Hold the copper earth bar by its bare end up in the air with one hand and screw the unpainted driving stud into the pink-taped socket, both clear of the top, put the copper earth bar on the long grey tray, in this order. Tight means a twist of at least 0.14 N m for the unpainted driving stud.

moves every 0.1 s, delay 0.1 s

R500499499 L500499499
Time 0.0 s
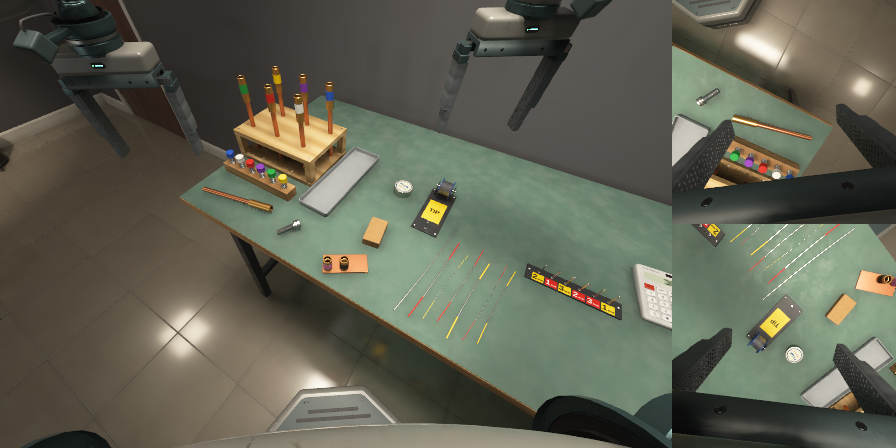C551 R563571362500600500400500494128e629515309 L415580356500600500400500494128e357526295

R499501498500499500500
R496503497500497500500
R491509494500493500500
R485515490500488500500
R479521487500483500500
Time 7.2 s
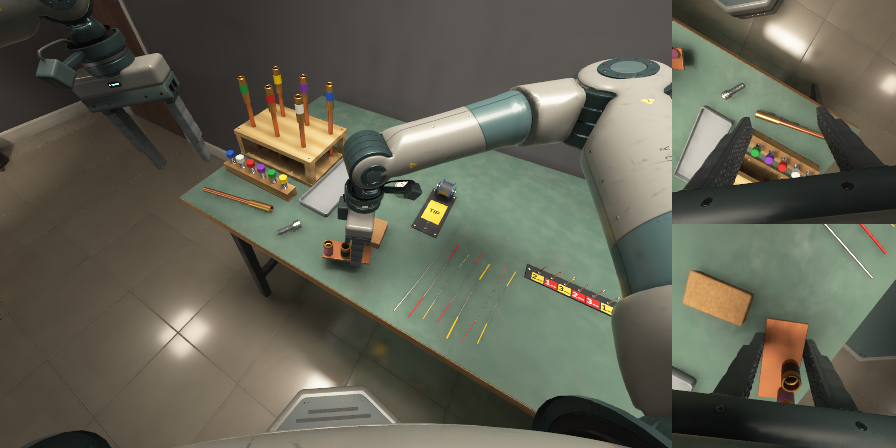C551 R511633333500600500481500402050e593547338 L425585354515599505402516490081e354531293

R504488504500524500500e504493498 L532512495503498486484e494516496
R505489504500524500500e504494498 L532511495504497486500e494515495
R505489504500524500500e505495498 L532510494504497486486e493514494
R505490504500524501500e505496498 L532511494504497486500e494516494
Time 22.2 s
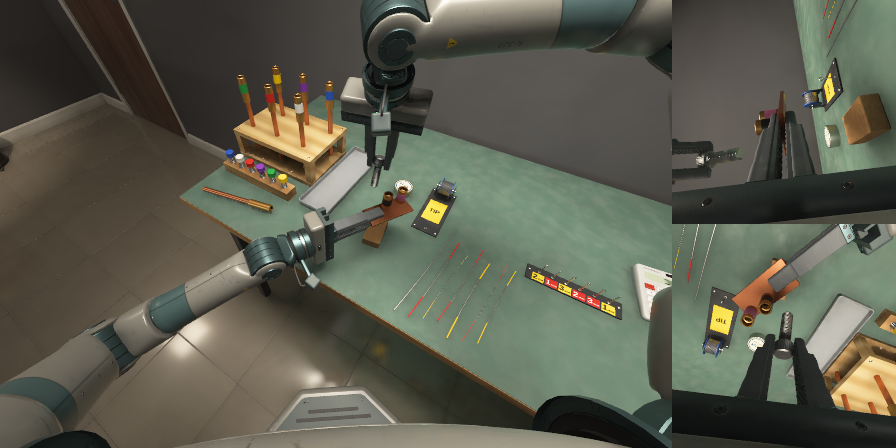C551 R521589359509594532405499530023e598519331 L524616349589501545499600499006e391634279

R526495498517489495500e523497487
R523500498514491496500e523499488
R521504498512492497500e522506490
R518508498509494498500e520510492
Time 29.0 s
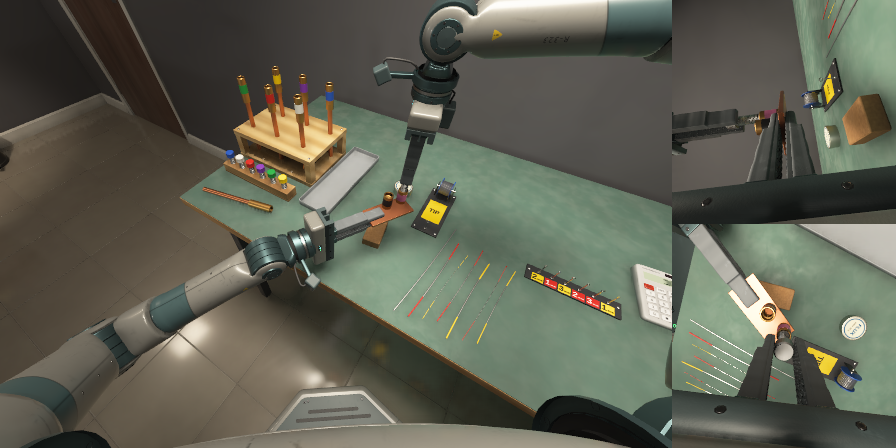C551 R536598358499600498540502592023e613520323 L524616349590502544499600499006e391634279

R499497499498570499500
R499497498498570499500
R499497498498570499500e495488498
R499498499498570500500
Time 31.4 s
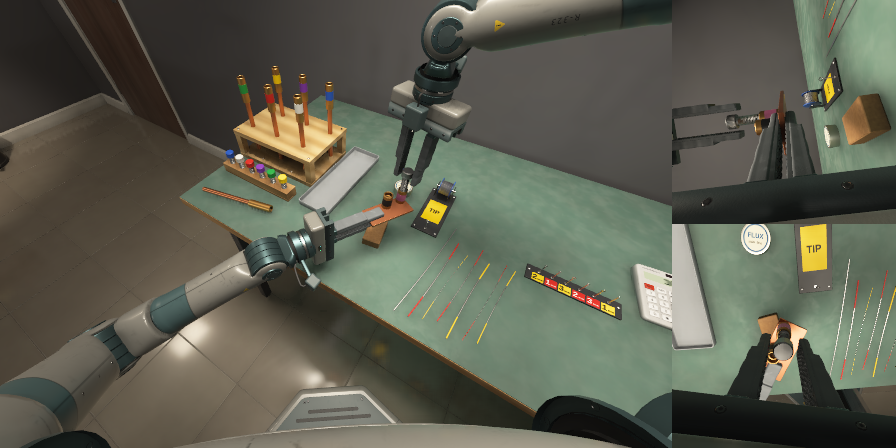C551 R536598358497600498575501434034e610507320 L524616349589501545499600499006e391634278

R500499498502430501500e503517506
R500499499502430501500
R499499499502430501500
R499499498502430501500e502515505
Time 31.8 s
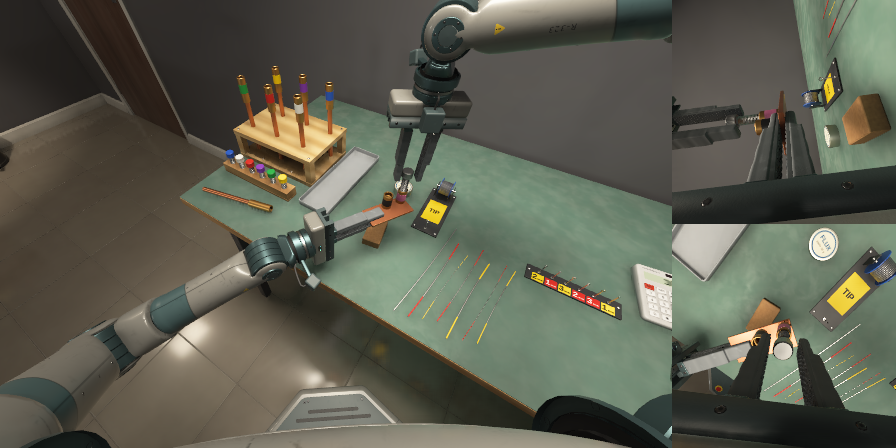C551 R536598358498600498599503512034e612513322 L524616349589501545499600499006e391634278

R500499499502430501500
R500499499501430501500
R500499499501430501500e501513504
R500499499502430501500
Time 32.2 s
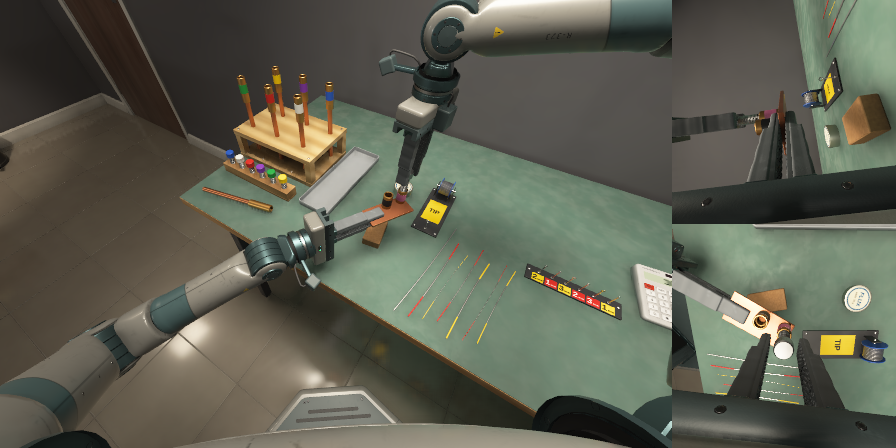C551 R536598358498600498558503581034e613518323 L524616349589501545499600499006e391634278

R500499499502430501500
R500499498502430501500e500512504
R499500498501430500500
R499499499502430500500
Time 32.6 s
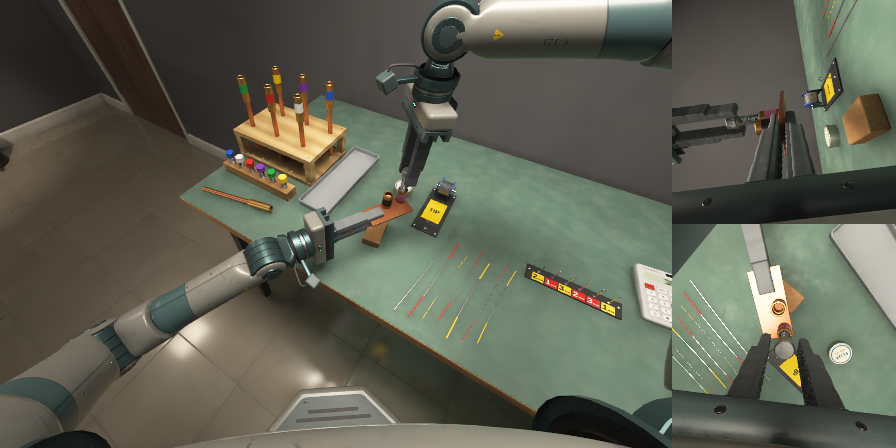C551 R536598358498600498479501598034e614522324 L524616349589501545499600499006e391634278

R499499499502430501500e501512503
R500499499501430501500
R500499499501429501500
R500499499501429501500e500511503
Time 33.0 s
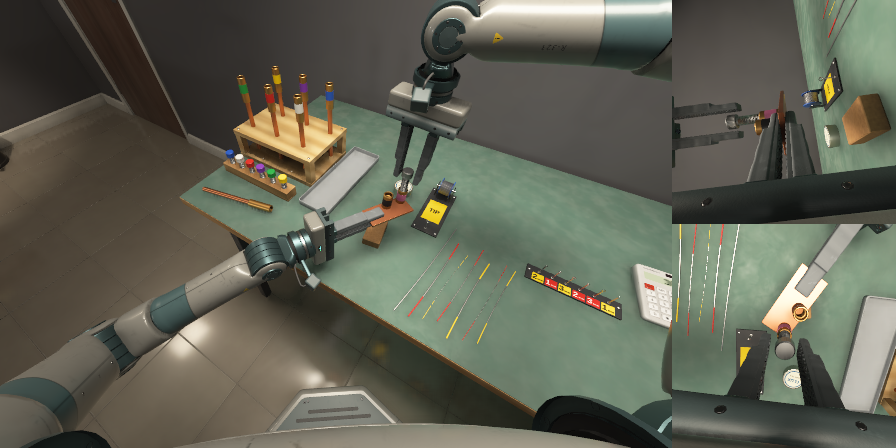C551 R536598358498600499413499550034e615526324 L524616349589501545499600499006e391634278

R499499499502430501500
R499499499502430501500
R499499498502430501500e500509502
R500499499502430501500
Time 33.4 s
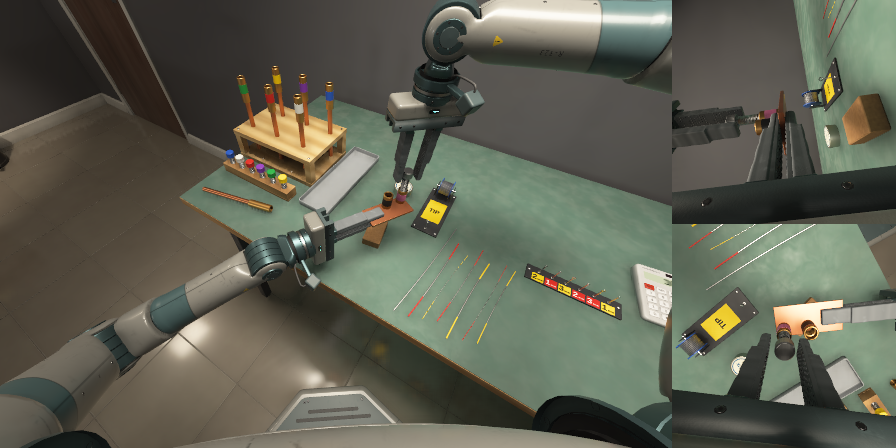C551 R536598358498600499405498469034e615530325 L524616349589501545499600499006e391634278

R500499499502434500500
R500499499501453500500
R499499499501475500500
hold
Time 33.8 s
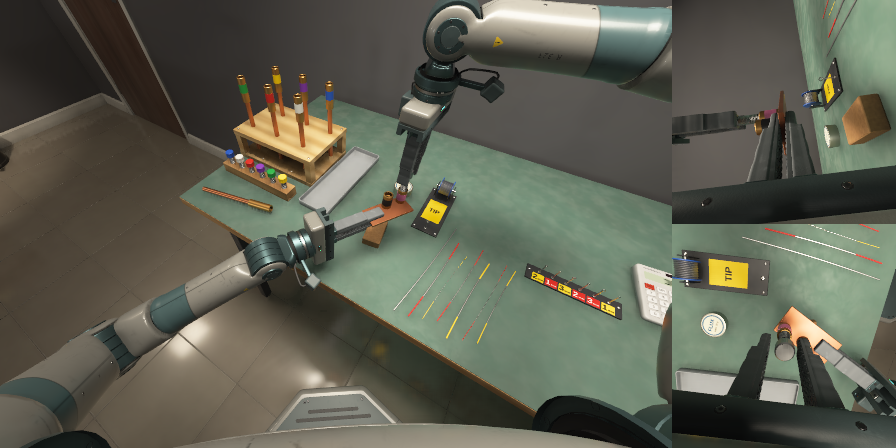C551 R536598359498600499447498415034e616532325 L524616349589501545499600499006e391634278

hold
hold
hold
R500498498500500500466
R500498499500504499500
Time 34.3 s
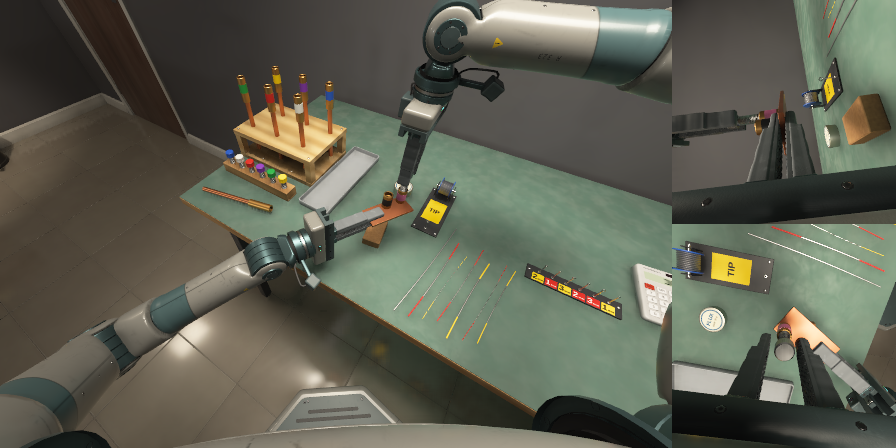C551 R536598359498600499450498413034e616533325 L524616349589501545499600499006e391634278

R500498499499523499500e497494501
R500498499499546499500
R500498499499562499500
R499498499499568499500e497492500
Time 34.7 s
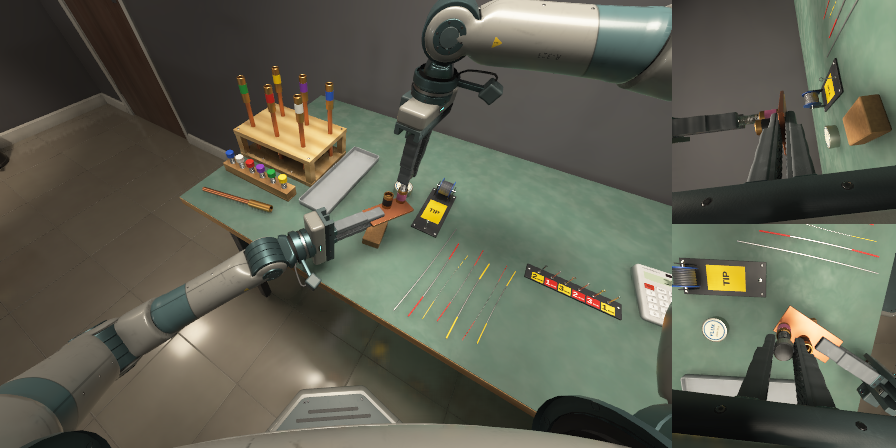C551 R536598358498600499432498427023e615532325 L524616349589501545500600499006e391634278

R500498499498570499500
R500498499498570500500e497489499
R500498499498570500500
R499498499498570500500
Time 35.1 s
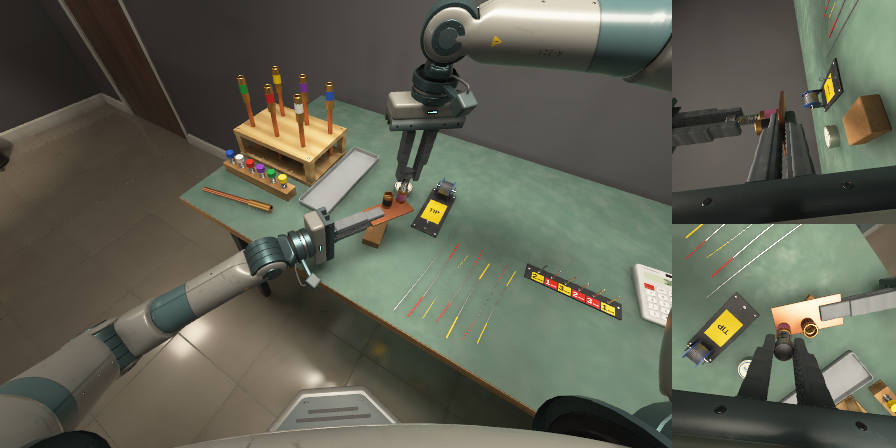C551 R536599358499600499400499500023e615529325 L524616349589501545499600498006e391634279

R499498498498570500500e497490499
R499497499498571500500
R499497499499571500500
R500497499499570500500e498490498
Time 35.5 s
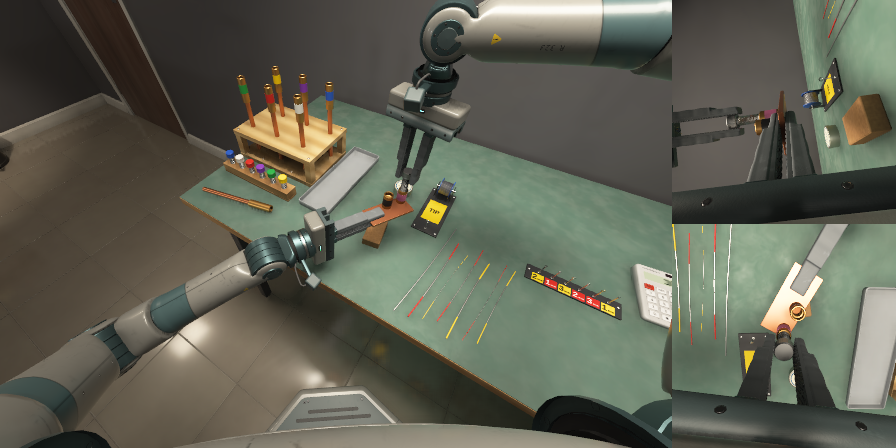C551 R536599358499600499433500574023e614525324 L524616349589501545499600499006e391634279

R500498499499570500500
R500498499499570500500
R500498499499570500500e496488498
R499497499499570500500
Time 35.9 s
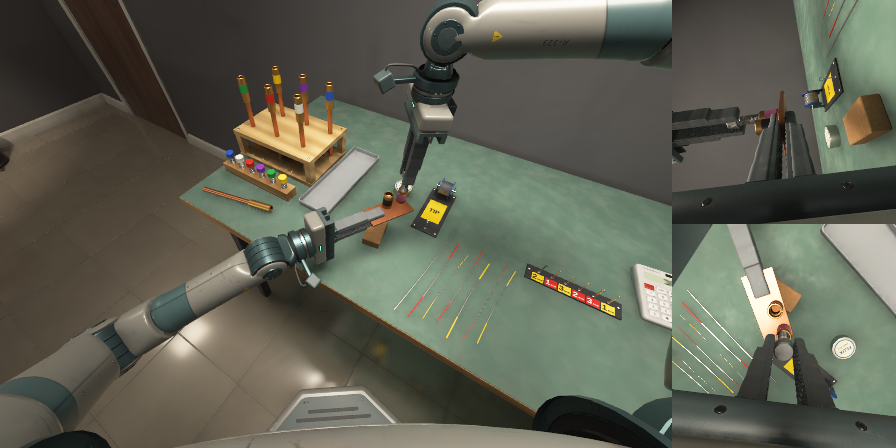C551 R536599358498600499510501600023e614521324 L524616349590501545499600499006e391634279

R499497499498570500500
R499497498498571500500e495487498
R500498498498571500500
R500498498499570500500
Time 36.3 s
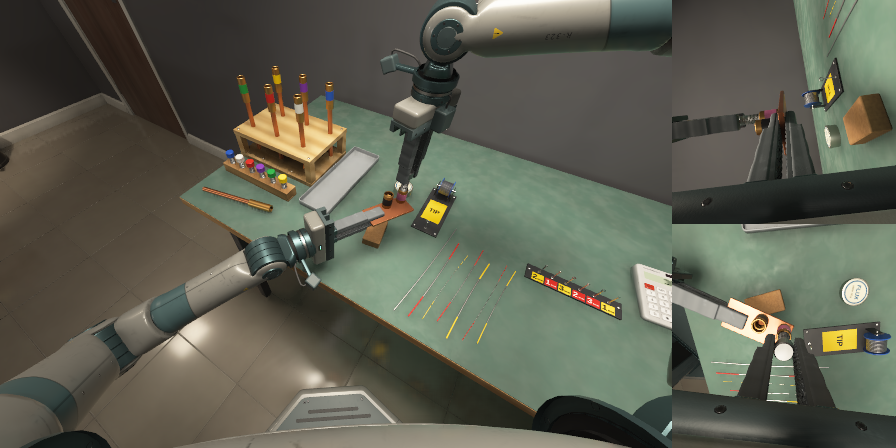C551 R536598359498600499580502560023e613517323 L524616349589501545499600499006e391634279

R500497499499570500500e495486497
R499497499499570500500
R499497499498570500500
R499497499498570500500e493485497
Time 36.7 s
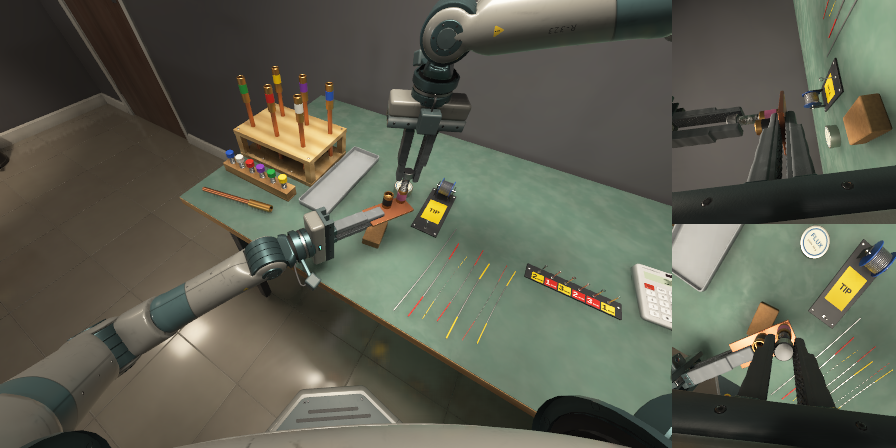C551 R536599358499600500598501481023e611511321 L524616349590501545499600499006e390634279

R500497499498570500500
R500497499499570500500
R500497498499570500500e490482496
R499497499499567500500
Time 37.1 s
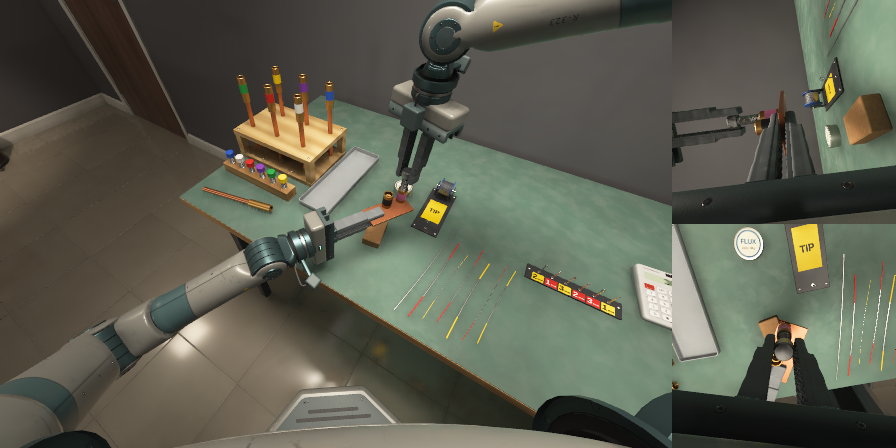C551 R536598359498600499552500414023e609506320 L524616349589501545500600499006e391634278

R499498499499548500500 L499499498
R499498499499525500511
R500499499
hold
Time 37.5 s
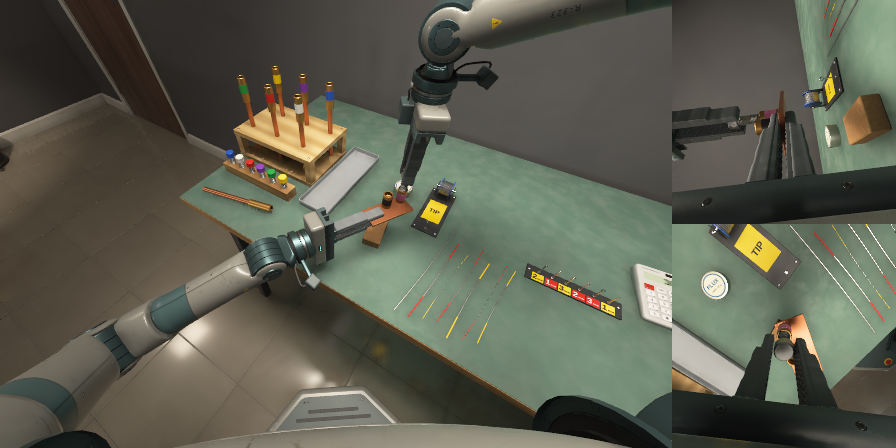C551 R536598359498600499493499400034e606501319 L524617349589501545499600499006e391634278

R501500498500500500500
R500500498500496500500
R499499498501477500500
R499499499501455500500
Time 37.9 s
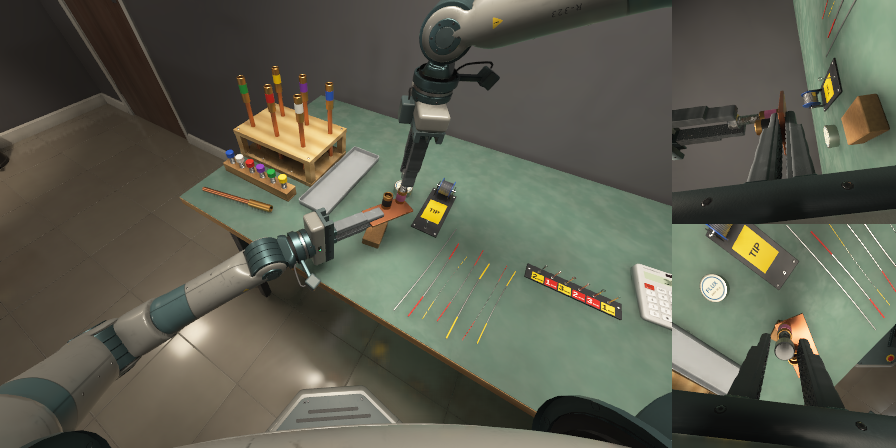C551 R536598359498600499492499400034e606501319 L523616349589501545499600499006e391634278

R500499499501438501500
R500500499501432501500e508519506
R500499499502430501500
R500499499502430501500
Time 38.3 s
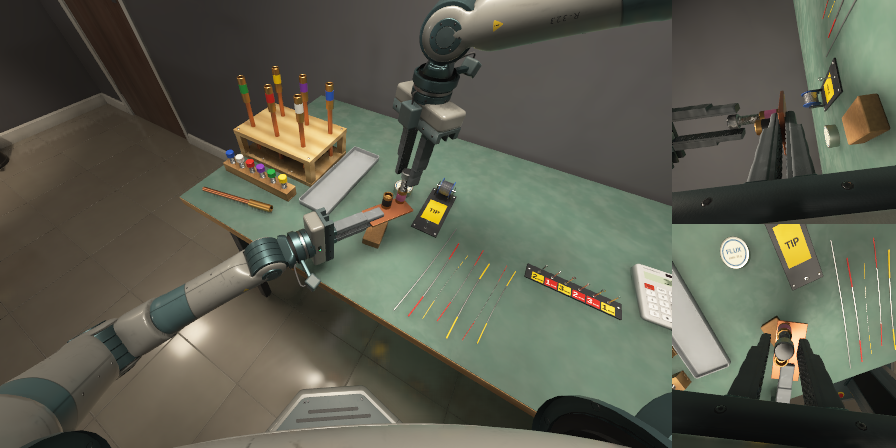C551 R536599358498600499551500414034e609507320 L523616349589501545499600499006e391634278

R499499498502430500500
R500499499502430500500e504516505
R500499498502430501500
R500499499501430501500
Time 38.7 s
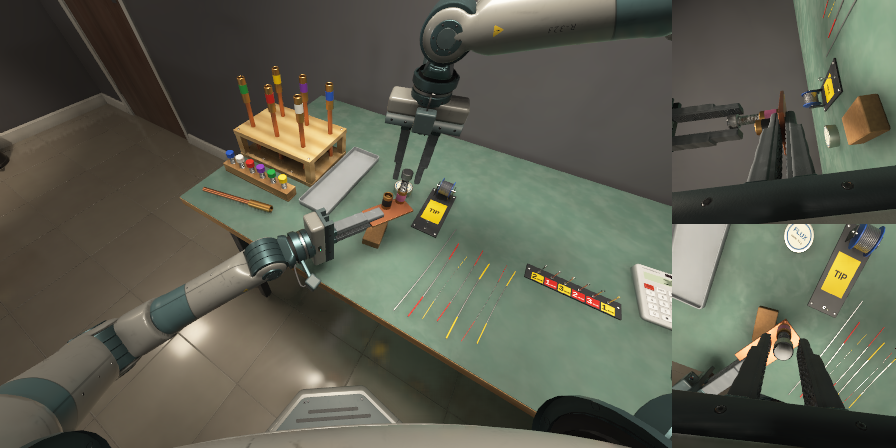C551 R536599358498600499598502480034e611512322 L523617349589501545499600499006e391634278

R499499498501430501500e503515504
R499499499501430501500
R499499499502430501500
R500499499502430501500e501513504
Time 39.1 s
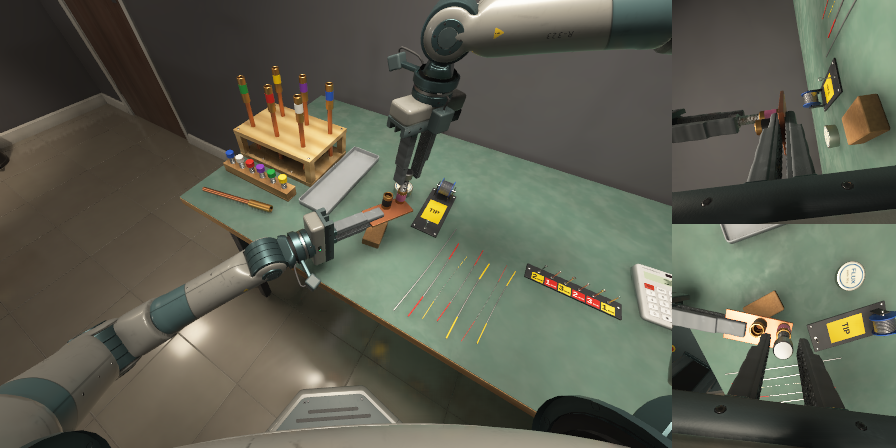C551 R536599358498600499580503559034e613517323 L523616349589501545499600499006e391634278

R500499499502430500500
R500499498502430500500
R499499498501430500500e500512504
R500500499501430501500
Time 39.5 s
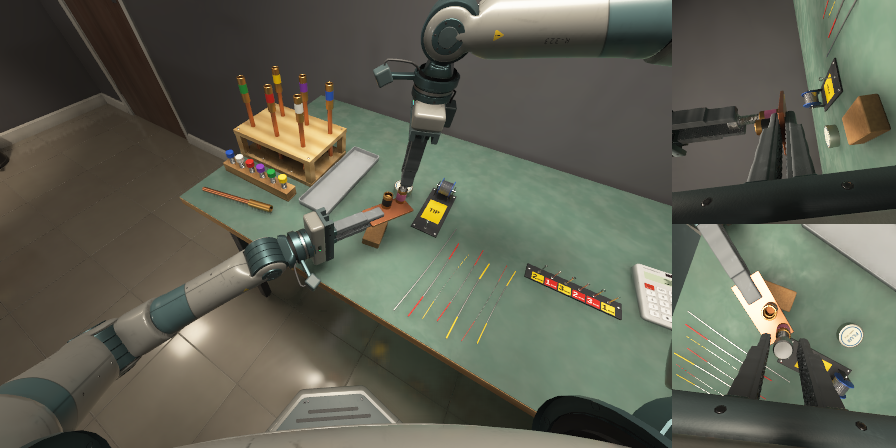C551 R536598358498600499510501599034e614521323 L523616349589501545499600499006e391634278

R500499499501430501500
R500499499501430501500e501511503
R499499499502429500500
R499499499502429500500
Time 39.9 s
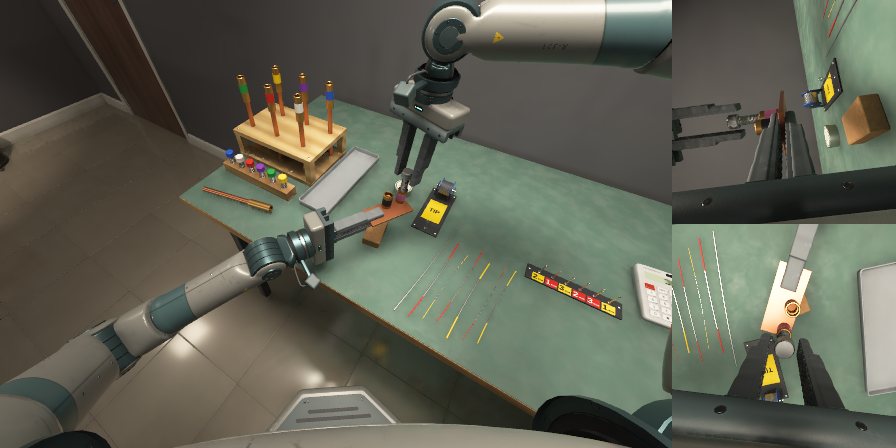C551 R536598358498600499433500574034e615525324 L523616349589501545499600499006e391634278

R499499498502430500500e500510503
R500499499501430501500
R500499498501430500500e500508502
R500499499501430501500
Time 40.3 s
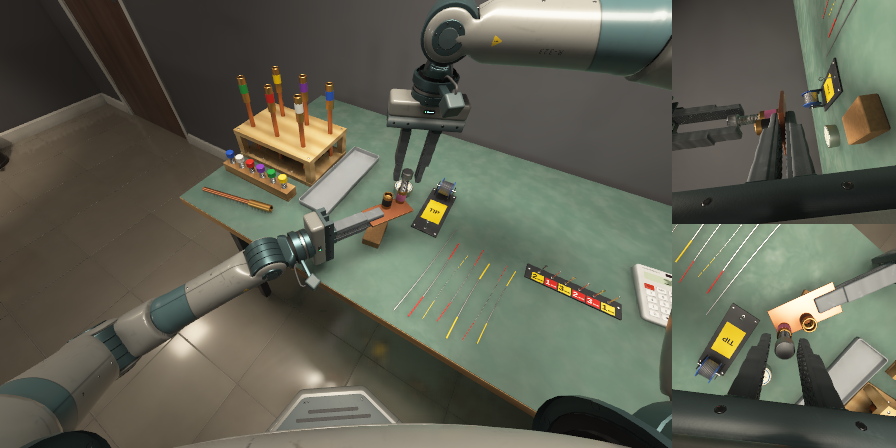C551 R536599358498600499400498500034e615529325 L523616349589501545499600499006e391634278

R499499499502430500500
R500499499502434500500e500508502
R500499499501453500500
R500499499501475500500
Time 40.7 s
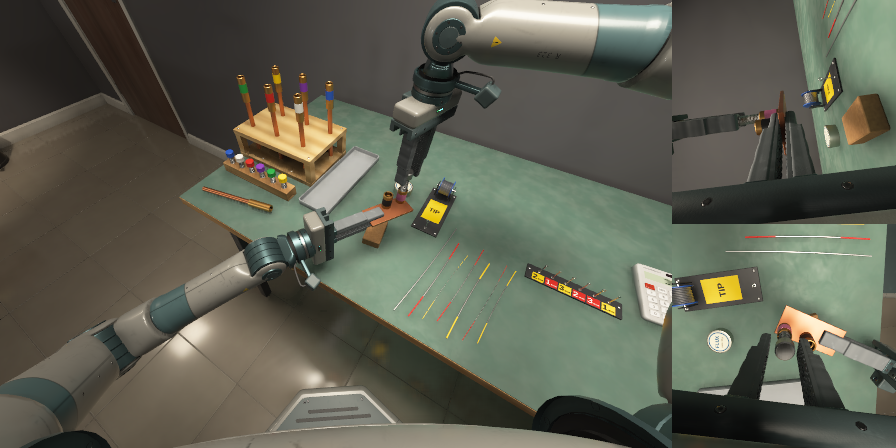C551 R536598358498600499432498427034e615532326 L523616349589501545499600499006e391634278

hold
hold
R499499498500500500500
hold
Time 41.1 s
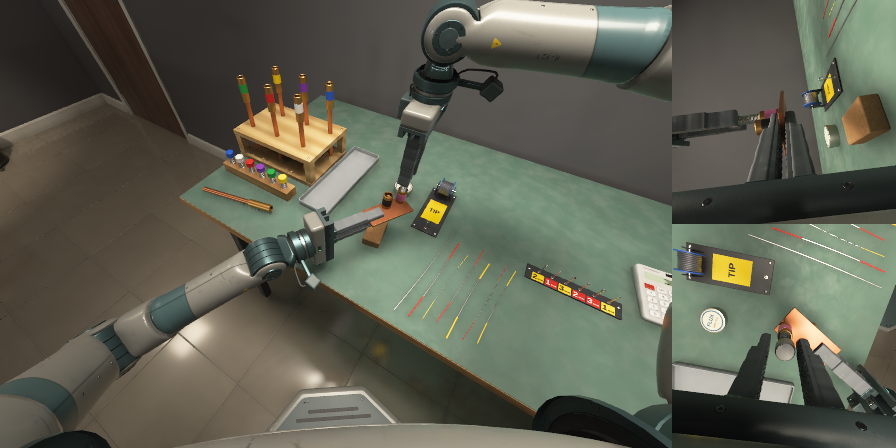C551 R536599359498600499450499413034e615532326 L523616349589501545499600499006e391634278

R499498498500500500466
hold
R499498499499513500500
R499499499499535500500
R499499499499555500500e497492500
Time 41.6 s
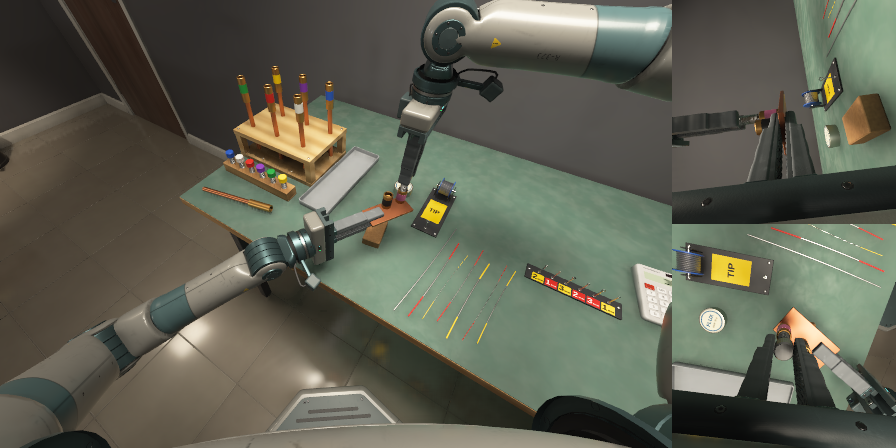C551 R536598358498600499447498415023e615532326 L523616349589501545499600499006e391634278

R499499499499566500500
R499498499499569500500
R499498499499570500500
R500498499499570500500e498492499
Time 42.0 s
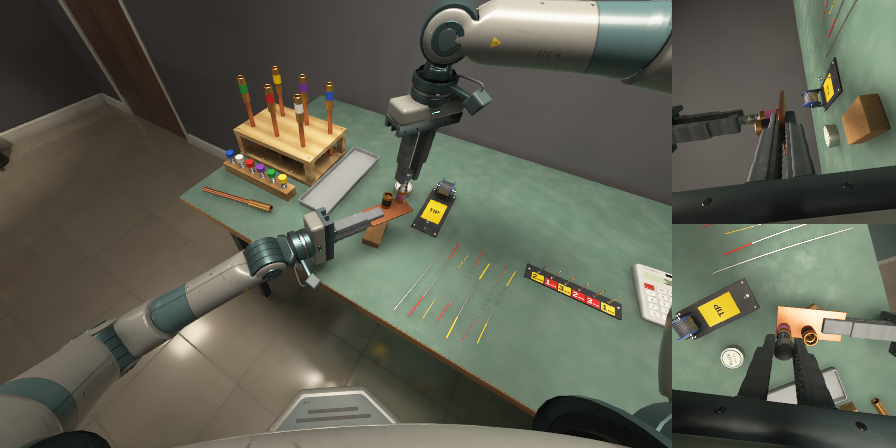C551 R536599358499600499405498469023e615529325 L523616349589501545499600499006e391634278

R500498499499570500500
R500498499499570500500e498489498
R499498499499570500500
R499498499499570500500
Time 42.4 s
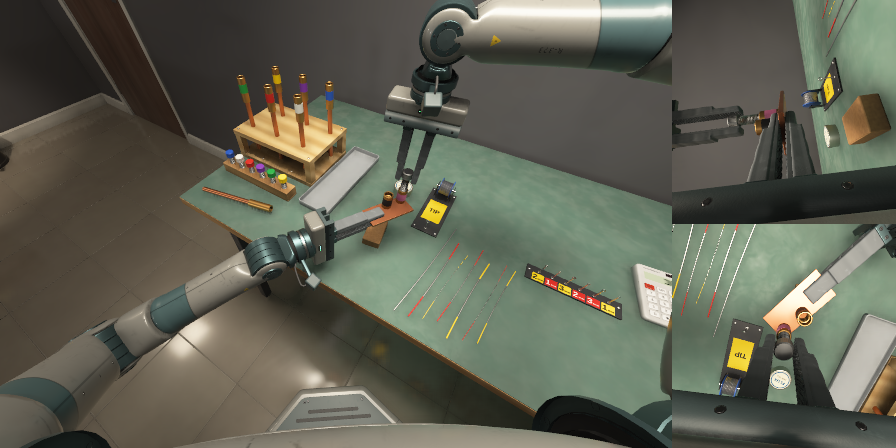C551 R536599358499600499413500550023e614526325 L524616349589502545499600499006e391634278

R499498499499570500500e499490498
R500498499500571500500
R500498499500571500500
R500498499500570500500e498490498
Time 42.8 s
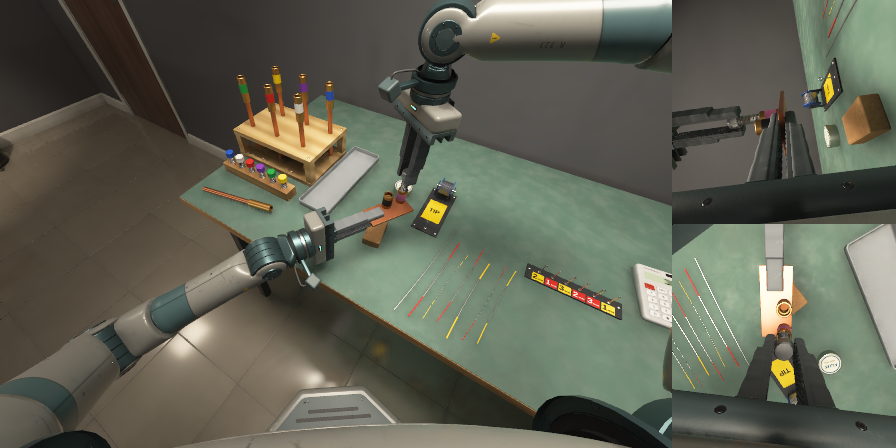C551 R536599358499600499478501598023e613522324 L524616349589501545499600499006e391634278

R500498499500570500500
R500498499500570500500e497487497
R500498499500570500500
R500498499499570500500
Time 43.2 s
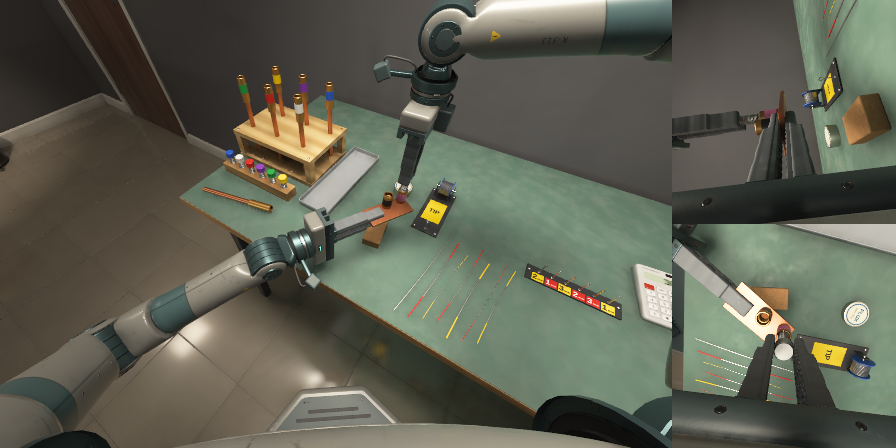C551 R536599358499600499558501582023e613519323 L524616349589501545499600500006e391634279

R499498499499570500500e495487498
R499498499499571500500
R499497499500571499500
R499497499500570499500e494485497
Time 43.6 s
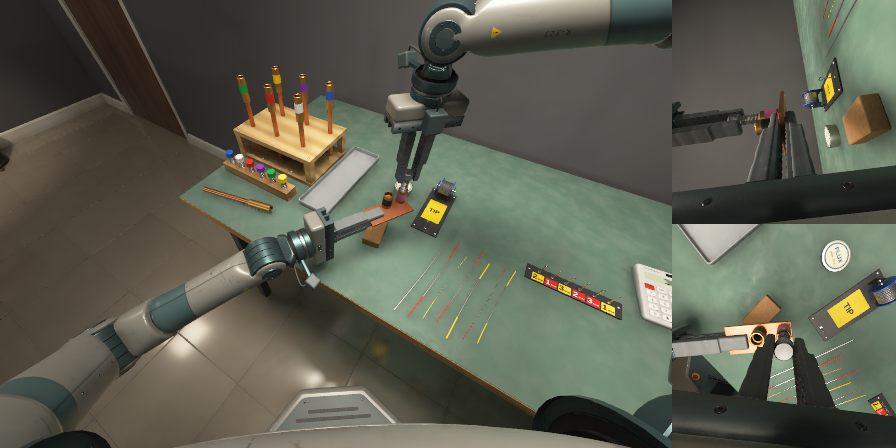C551 R536599358499600499599501512023e611514322 L524616349589501545499600499006e390634278

R500498499499570500500
R500498499499570500500
R500498499499570500500e492484497
R499497499499570499500
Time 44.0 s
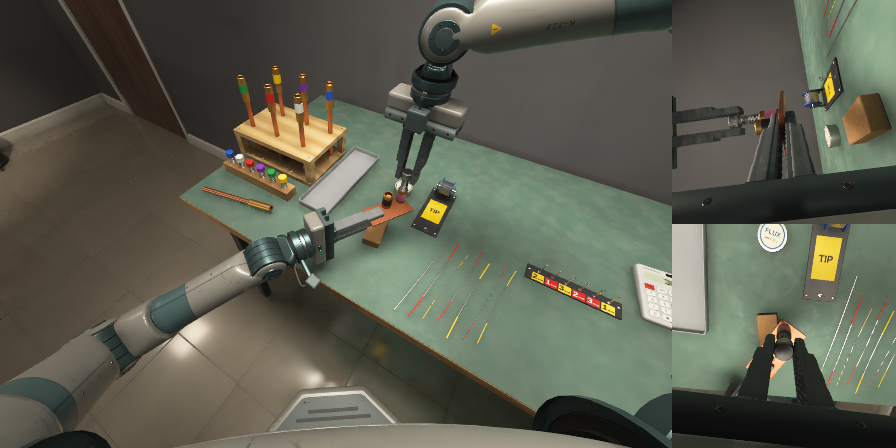C551 R536599358499600499575500434023e610509321 L524616349589501545499600499006e391634278

R499497499499570500500
R499498499499558500500
R500499499500536500500
R500499499500516500511
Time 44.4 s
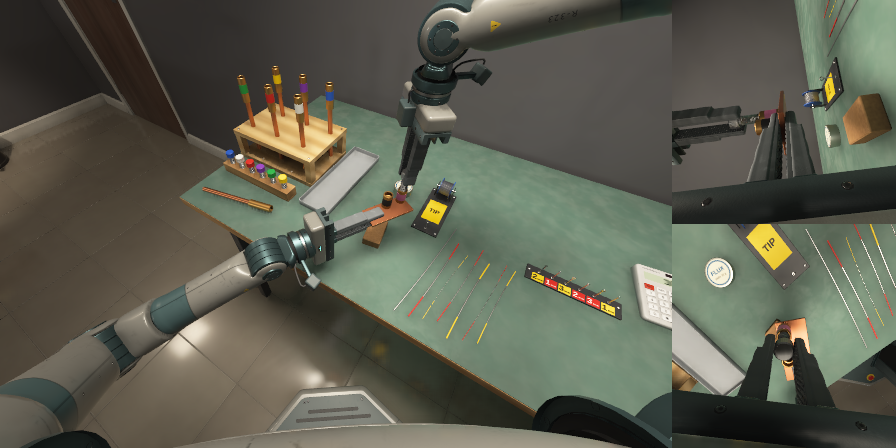C551 R536599358499600499505499400023e607503320 L524616349589501545500600499006e391634278

hold
hold
hold
R499500498500487500500
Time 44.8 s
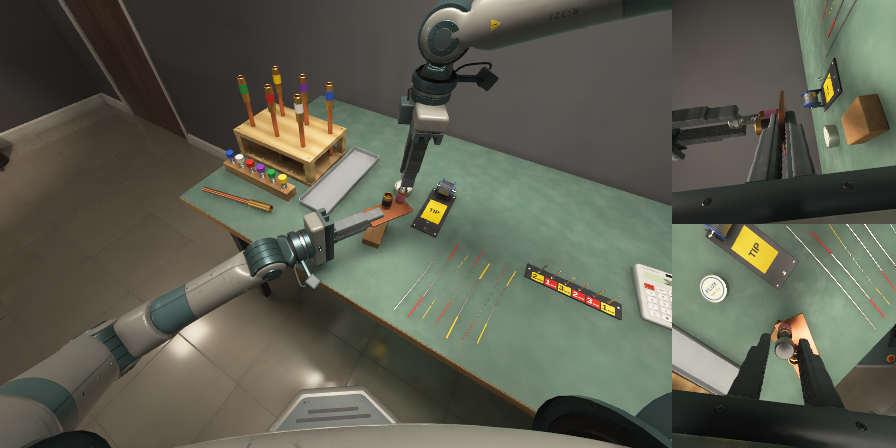C551 R536599359499600499491499400034e607502319 L523617349589501545499600499006e391634278

R499500498501465500500e502509504
R500500498501445500500
R500499499501434500500
R500499499501431501500
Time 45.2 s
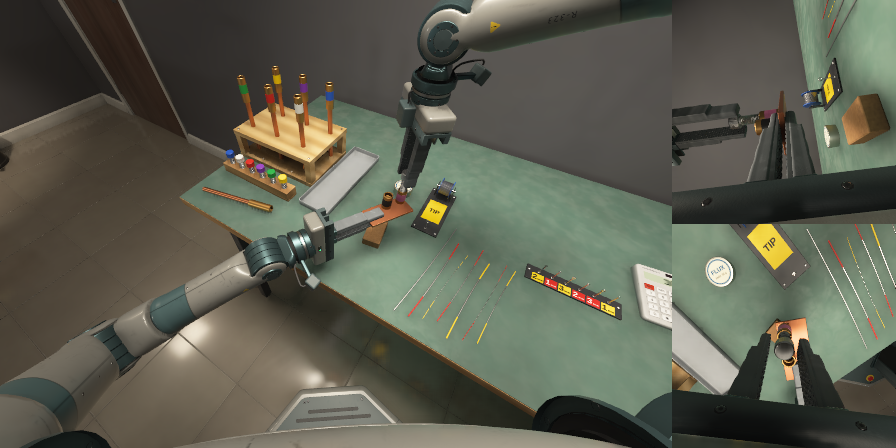C551 R536599358499600499523499403034e608505320 L523616349589501545499600499006e391634278

R500499499501430501500e506517505
R500499499501430501500
R499499499502430500500
R500499498501430500500
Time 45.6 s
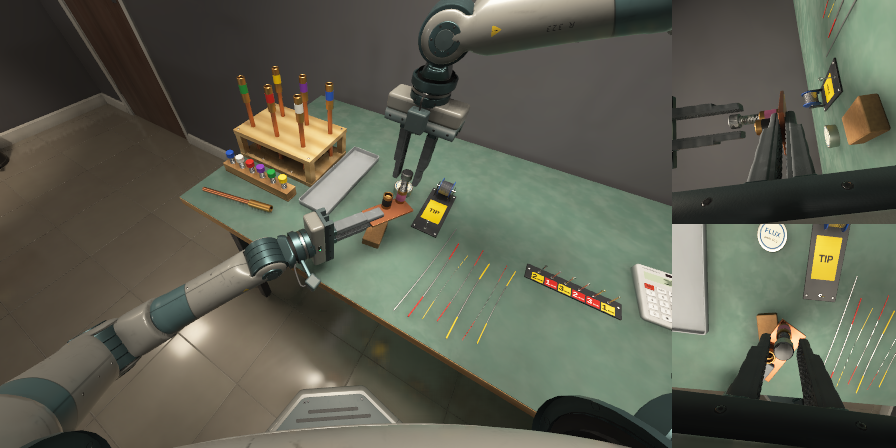C551 R536599358499600499587501451034e610511321 L523616349589501545499600499006e390634278

R500499499501430501500e504515504
R500499499501430501500
R499499499501430501500
R499499498502430500500e501513504
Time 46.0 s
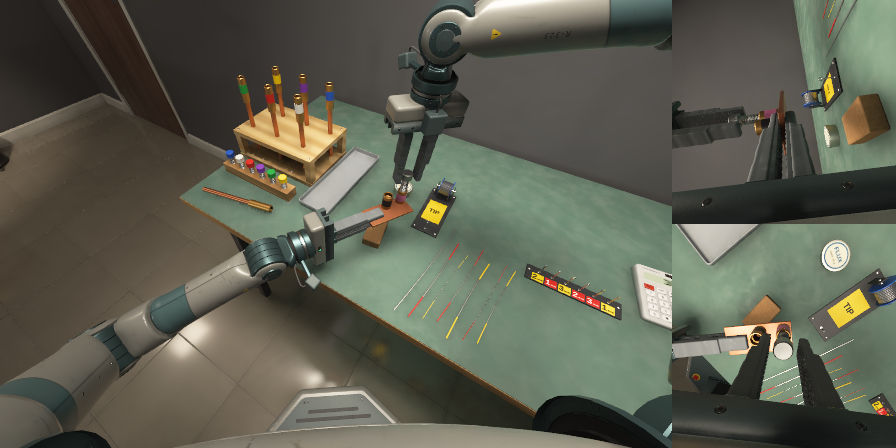C551 R536599359499600499595502532034e612516323 L523617349589501545499600499006e391634278

R499499499502430500500
R500499499501430500500
R500499499501430501500e502513503
R500499499501430501500
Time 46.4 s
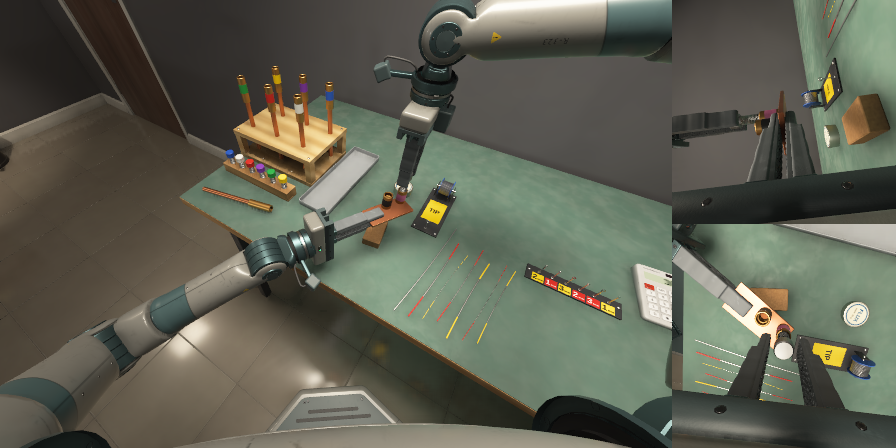C551 R536599358499600500540501592034e613520324 L523616349589501545499600499006e391634278

R500499498501430501500
R499499498501429500500e501511503
R499499498501429500500
R499499499501430500500
